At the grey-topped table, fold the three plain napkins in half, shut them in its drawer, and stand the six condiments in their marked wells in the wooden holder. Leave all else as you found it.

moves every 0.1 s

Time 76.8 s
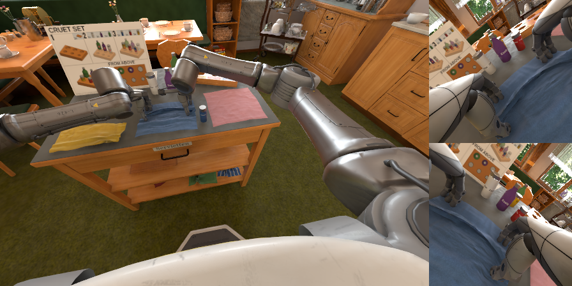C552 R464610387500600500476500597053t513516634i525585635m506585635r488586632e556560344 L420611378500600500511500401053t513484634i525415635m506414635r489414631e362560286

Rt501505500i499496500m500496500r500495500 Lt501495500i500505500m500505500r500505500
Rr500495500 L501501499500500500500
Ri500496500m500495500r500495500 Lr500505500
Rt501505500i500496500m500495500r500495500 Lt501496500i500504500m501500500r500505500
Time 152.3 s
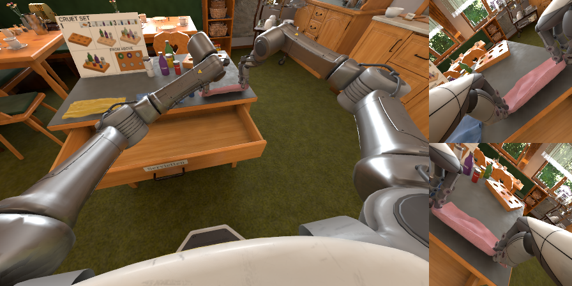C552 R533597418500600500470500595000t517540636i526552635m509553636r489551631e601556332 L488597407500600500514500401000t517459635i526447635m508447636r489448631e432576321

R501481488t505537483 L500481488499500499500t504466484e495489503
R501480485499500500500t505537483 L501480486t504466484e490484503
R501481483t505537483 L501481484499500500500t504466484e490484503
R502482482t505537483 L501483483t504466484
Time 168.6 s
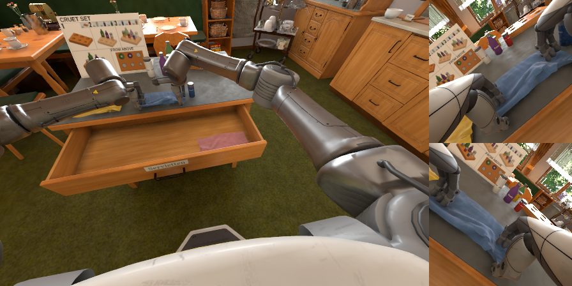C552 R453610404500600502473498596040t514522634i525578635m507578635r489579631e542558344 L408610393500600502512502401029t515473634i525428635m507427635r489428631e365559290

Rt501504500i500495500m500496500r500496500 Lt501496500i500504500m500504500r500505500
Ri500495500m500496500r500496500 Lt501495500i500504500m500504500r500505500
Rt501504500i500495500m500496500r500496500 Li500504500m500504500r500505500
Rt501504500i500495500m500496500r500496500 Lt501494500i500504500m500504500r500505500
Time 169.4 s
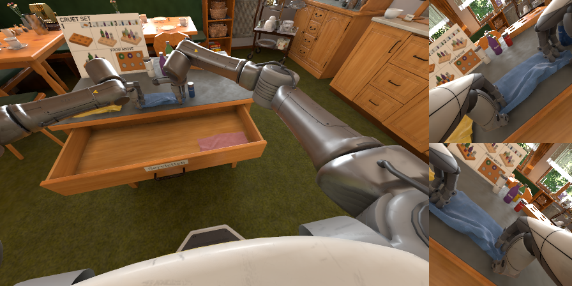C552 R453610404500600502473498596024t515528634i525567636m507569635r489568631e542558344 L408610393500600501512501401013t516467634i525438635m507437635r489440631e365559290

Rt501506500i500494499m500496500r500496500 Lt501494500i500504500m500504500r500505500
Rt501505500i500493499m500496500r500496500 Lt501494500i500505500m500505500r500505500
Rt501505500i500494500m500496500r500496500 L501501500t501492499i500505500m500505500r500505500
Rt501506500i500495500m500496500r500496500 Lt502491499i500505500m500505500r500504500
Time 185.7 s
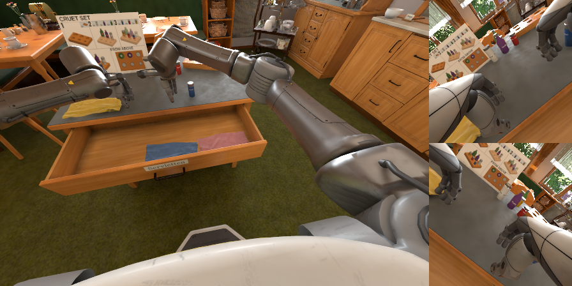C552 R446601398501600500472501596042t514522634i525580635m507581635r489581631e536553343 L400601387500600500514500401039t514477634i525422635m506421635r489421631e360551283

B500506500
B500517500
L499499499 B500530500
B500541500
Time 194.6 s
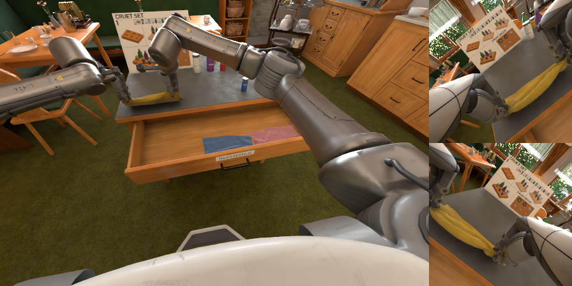C552 R449592393500600502472498596000t516539636i526553636m504555637r489551632e542549344 L403592382500600502515502401000t517458635i525446636m504450634r489449631e358547280

R507481481499500500500t505540482 L507481481499500500500t504466484
R507486483498500500500t505540482 L507486483t504466484
R508490484t505540482 L508490484498500500500t504466484
R509493483t505540482 L509492483t504466484
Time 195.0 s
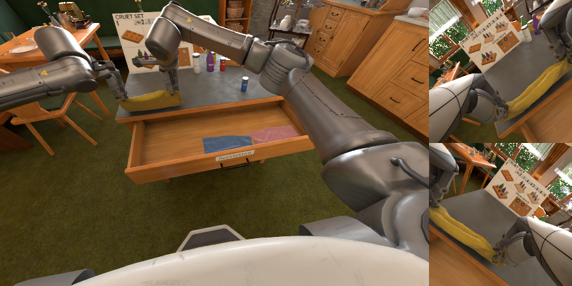C552 R452587386500600501472499596000t516539636i526553636m504555637r489551632e545546344 L405587375500600501515501401000t517458635i525446636m504450634r489449631e356544277

R510494481499500499500t505540482 L511494482t504466484
R513495482t505540482 L513495482499501500500t504466484
R514496483499500500500t505540482 L514496484t504466484
R514498486498500500500t505540482 L514497487499500500500t504466484
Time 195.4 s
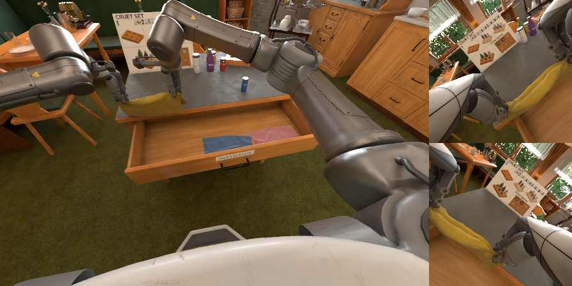C552 R457585379500600500472500596000t516539636i526553636m504555637r489551632e551545345 L410585368500600500514500401000t517458635i525446636m504450634r489449631e355542275

R514498488t505540482 L514498489t504466484
R512500491t505540482 L512500492499500500500t504466484
R512502493499500499500t505540482 L512502494498500500500t504466484
R512505495t505540482 L512505495t504466484e504499507
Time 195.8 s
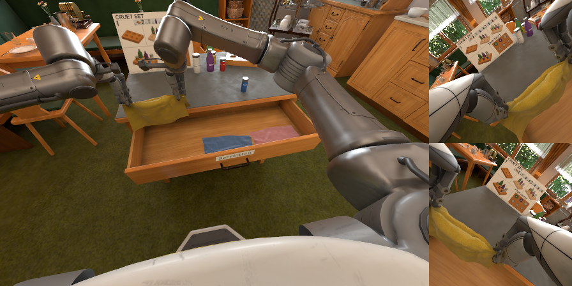C552 R461585376501600498472502596000t516539636i526553636m504555637r489551632e555545345 L415585365500600498515498401000t517458635i525446636m504450634r489449631e356542276

R512508496498500500500t505540482 L511508496498500500500t504466484e504501507
R511511496498500500500t505540482 L511510497t504466484
R511513497t505540482 L512512498t504466484
R511515498499500499500t505540482 L511515499499500499500t504466484
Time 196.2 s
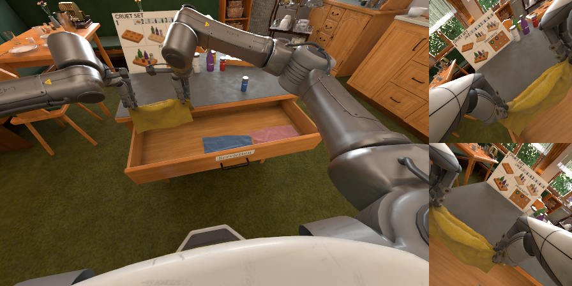C552 R465589374501600496472504596000t516539636i526553636m504555637r489551632e559548345 L419589364500600496515496401000t517458635i525446636m504450634r489449631e357543279

R511515499498500499500t505540482 L510516499t504466484
R507510499t505540482 L507510499499500500500t504466484
Rt505540482 Lt504466484
Rt505540482 Lt504466484
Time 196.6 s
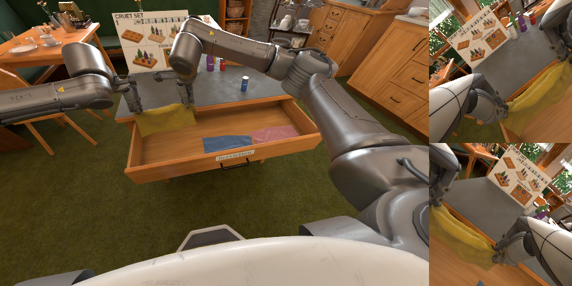C552 R468594374502600495472506596000t516539636i526553636m504555637r489551632e562550344 L421594364501600495515495401000t517458635i525446636m504450634r489449631e358546280

Rt505540482 L501499499t504466484
Rt505540482 Lt504466484
Rt505540482 Lt504466484
Rt505540482 Lt504466484
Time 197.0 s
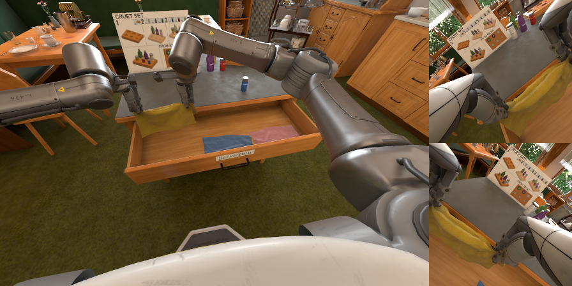C552 R468594374502600495472506596000t516539636i526553636m504555637r489551632e562550345 L422594364501600495515495401000t517458635i525446636m504450634r489449631e358546280

R500499500t505540482 L501499500t504466484
Rt505540482 Lt504466484
Rt505540482 Lt504466484
Rt505540482 L501499499t504466484
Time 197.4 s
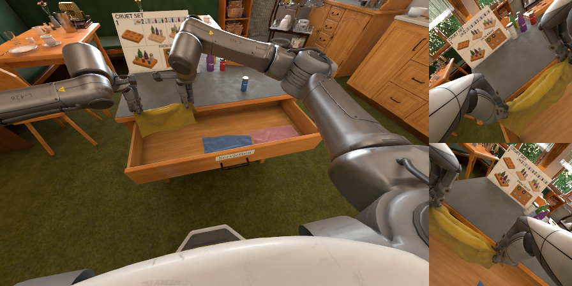C552 R468594374502600495472506596000t516539636i526553636m504555637r489551632e561550345 L422594364501600495515495401000t517458635i525446636m504450634r489449631e358546281

Rt505540482 Lt504466484
Rt505540482 Lt504466484
Rt505540482 Lt504466484
Rt505540482 Lt504466484
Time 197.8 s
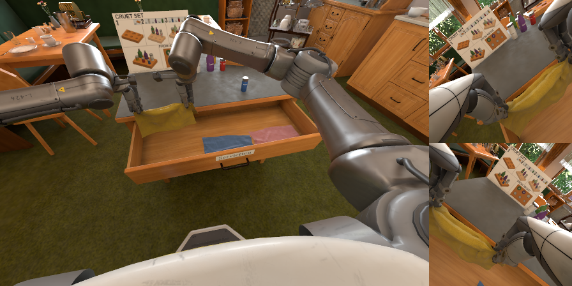C552 R468594374502600495472506596000t516539636i526553636m504555637r489551632e561550345 L421594364501600495515495401000t517458635i525446636m504450634r489449631e358546281

R501506501t505540482 L501506501t504466484
R501515504t505540482 L501515504t504466484
R501522506t505540482 L500522506t504466484
R501523505t505540482 L500523505499500500500t504466484
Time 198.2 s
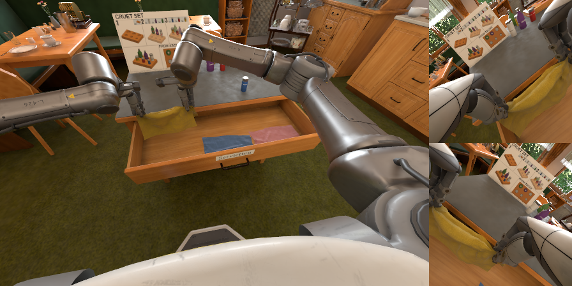C552 R468600376502600494472506596000t516539636i526553636m504555637r489551632e561553345 L421601366501600494515494401000t517458635i525446636m504450634r489449631e359549281

R501522503499500500500t505540482 L501521503t504466484
R501520501t505540482 L502520501499500500500t504466484
R502520501499500500500t505540482 L501520500499500500500t504466484
R502519500498500500500t505540482 L501519500498500500500t504466484
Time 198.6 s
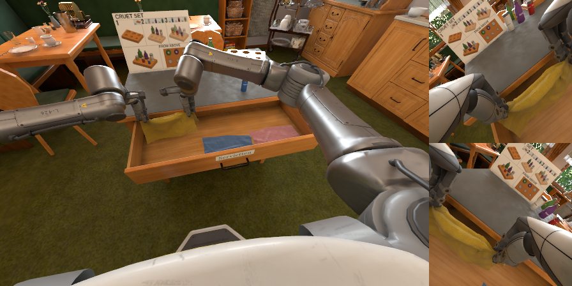C552 R468609377502600493472508596000t516539636i526553636m504555637r489551632e561557344 L421609367501600492515492401000t517458635i525446636m504450634r489449631e360555283

R502517498t505540482 L501517498t504466484
R502516495498500500500t505540482 L502515496498500499500t504466484
R502515491498500499500t505540482e499514498 L503515492498500499500t504466484
R503514488497500499500t505540482 L504515488497500500500t504466484
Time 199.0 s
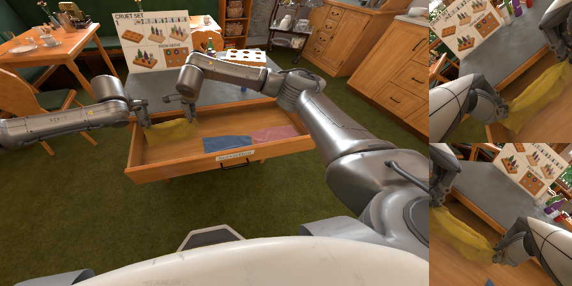C552 R468616375503599489472511595000t516539636i526553636m504555637r489551632e561562344 L422617364502599489515489402000t517458635i525446636m504450634r489449631e360559282

R503514486496500499500t505540482 L504514486497500500500t504466484
R504514486496500499500t505540482 L504513485496500500500t504466484e500504499
R504513486496500499500t505540482 L504513486496500499500t504466484e500504499
R504514486496500499500t505540482 L504513486496500499500t504466484e500504499
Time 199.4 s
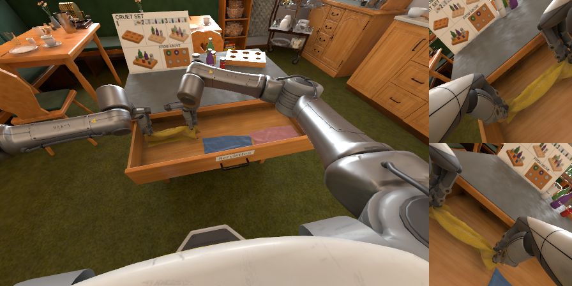C552 R470623369505599484472517595000t516539636i526553635m504555637r489551632e562566343 L423623359503599484514484402000t517458635i525446636m504450635r489449631e359561281

R504514485496500499500t505540482 L504514486496500499500t504466484
R504513485496500499500t505540482 L504513485496500500500t504466484
R505513485496500499500t505540482 L504513484496500500500t504466484
R505513485496500499500t505540482 L504513484496500499500t504467484
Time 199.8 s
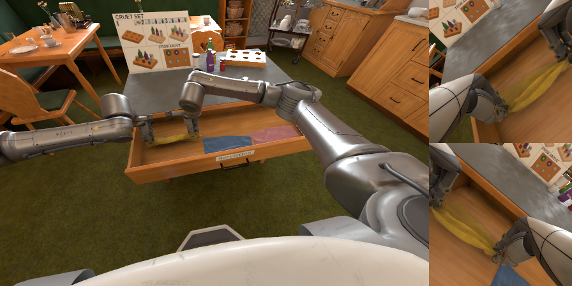C552 R471629363506597478472522593000t516539636i525553635m504555637r489551632e563570342 L425629352503598478514478403000t517457635i525446636m504450634r489449631e359563280

R504513484496500499500t505540482 L504513484496500499500t504467484
R504513483496500499500t505540482 L504513484496500500500t504467484
R504513483497500499500t505540482 L505513483496500500500t504467484
R504512483497500499500t505540482 L505512483496500500500t504467484
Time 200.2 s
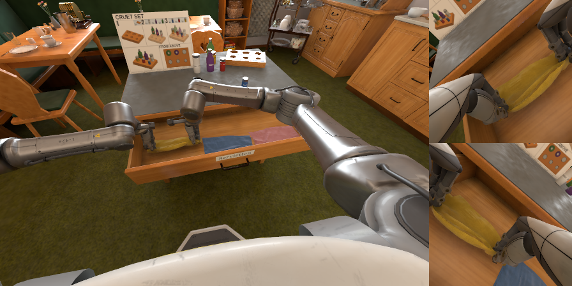C552 R473634356508596474473527592000t516539636i525553635m504555637r489551632e563573341 L426635346504596473514473405000t517457635i525446636m504450634r489449631e359566279

R504511482497500499500t505540482 L505511483497500499500t504467484
R505510482497500499500t505540482 L504510483497500499500t504467484
R505510483497500499500t505540482 L504509483497500500500t504467484
R504509485497500499500t505540482 L504508484497500500500t504467484
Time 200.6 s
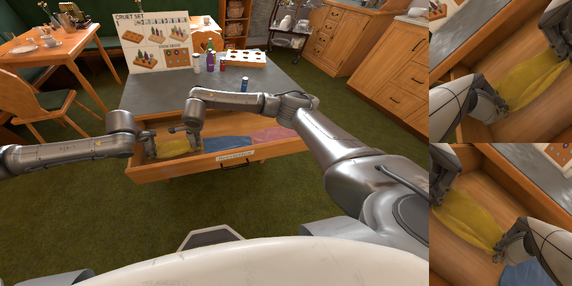C552 R474639349509595470473531591000t516539636i525553635m504555637r489551632e564576341 L428639339505595469514469406000t517457635i525446636m504451634r489449631e358568277

R504507485497500499500t505540482e501510497 L505507485t504467484
R504506485t505540482 L504506485498500500500t504467485
R503504489498500500500t505540482 L503504489498500500500t504468485
Rt505540482 Lt504468485
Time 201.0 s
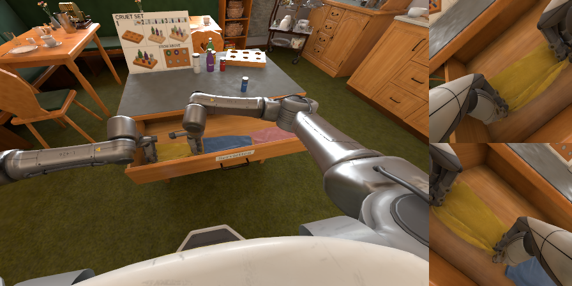C552 R475641345510594467473534590000t516539636i525553635m504555637r489551632e565579340 L429641334505594466514466407000t517456635i525445636m504450634r489449631e357570276

R501499499t505540482 Lt504468484
Rt505540482 Lt504468484
Rt505540482 Lt504468484
Rt505540482 Lt504468485
Rt505540482 Lt504469485
Rt505540482 L500498499t504469485
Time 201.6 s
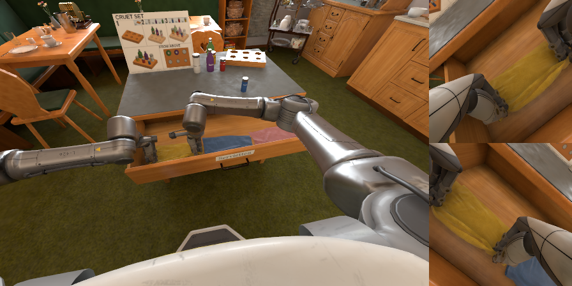C552 R475641345510594467473535590000t516539636i525553635m504555637r489551632e565579339 L429641334505594466514466407000t518455634i526445636m504450635r489449631e357570276

Rt505540482 Lt504469485e500496502
Rt505540482 Lt504469485
Rt505540482 Lt504469485
Rt505540482 Lt504469485
Rt505540482 Lt504469484
Rt505540482 Lt504469485
Rt505540482 Lt504469485
Rt505540482 Lt504469485
Rt505540482 Lt504469485
Rt505540482 Lt504469485
R501499498499500500500t505535485i495484493m502489494r500502500 L501499498499500500500t503473487i495518492m501507496r500498500
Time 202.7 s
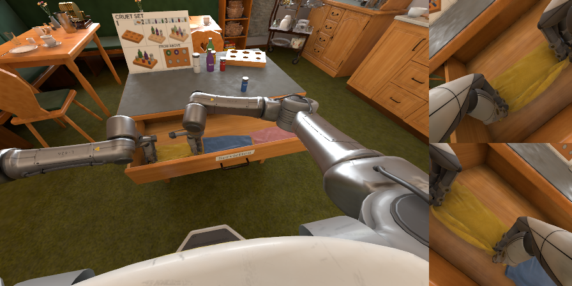C552 R475641345510594467473535590000t516539636i525553635m504555637r489551632e565579339 L429641334505594466514466407000t518455634i526445636m504450635r489449631e357569276

R501497496497500499500t502517492i499500499m502500497r500511501 L501498497497500500500t500490495i499502499m502495500r500493500
R501496495495500498500t499496497i499513500m502513498r500515500 L502496496495500499500t498510499i500488500m502484501r500483501
R501496495494500498500t498487499i498518500m501517499r500516500 L502496495494500499500t497518500i499487499m501482501r500483500
R501497495494500498500t497483500i499517500m501516499r500509499 L501496494493500499500t497520501i499482499m501486499r500490499
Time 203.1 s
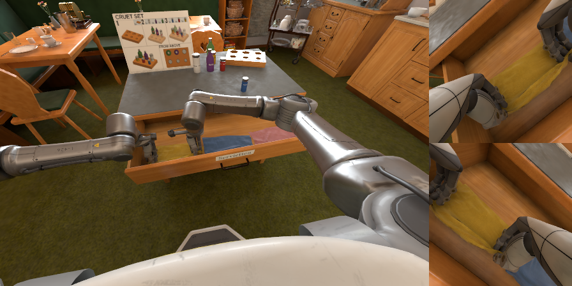C552 R476640343512591461474540588013t516537634i525564635m506567635r489566632e564579340 L429640332506592460514460409010t516463633i525436636m506436636r489434632e358567277

R501497494493500499500t498490501i499510500m500508500r500508499 L501497494493500499500t498511501i499489500m500490500r500492500
R501497495494500499500t500498500m500502500 L502496495493500499500t500503500i500495500
R502497496495500498500 L502496495494500500500t500499500m500497501
R502494497496500499500 L501494497496501500500
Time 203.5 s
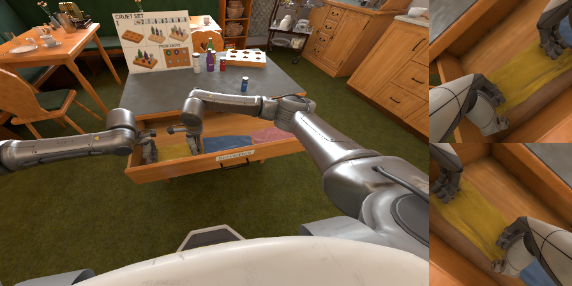C552 R476639341514588454475548584031t515527634i524574635m506574635r489574631e563579340 L429639330507587452513451414031t515473634i525426635m506426635r489426632e358565278

R501491498i500499500 L501492498
R501488499 L501488500500500500500
R501485500 L501484500
R501482501 L500481501
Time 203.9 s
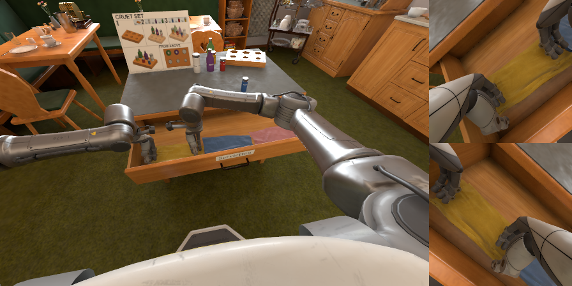C552 R476634340514587452475550583030t515528634i524573635m506574635r489574631e563577340 L429635330507587451512450414030t515472634i525426635m506426636r489426632e358563279

R500480503501500500500 L500480503501500500500
R499478507503500500500 L499478507503500500500
R499476510504500501500 L499476510504500501500
R498474514505500502500 L498474514505500501500
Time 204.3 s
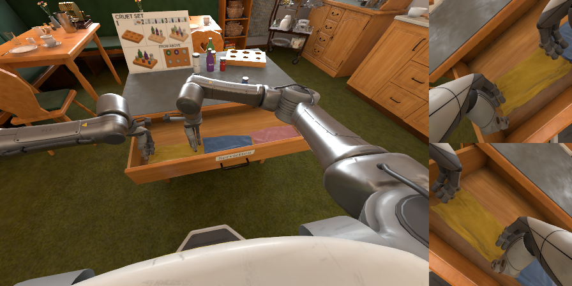C552 R476626343513588455475547585030t515528634i524573635m506574635r489574631e563571342 L429626333507588454513453413030t515472634i525426635m506426636r489426632e357558279

R498473516506500502500 L498472517506500501500
R498477514506500501500e498487503 L498477514506500501500
R500487507e499495501 L500487507
hold
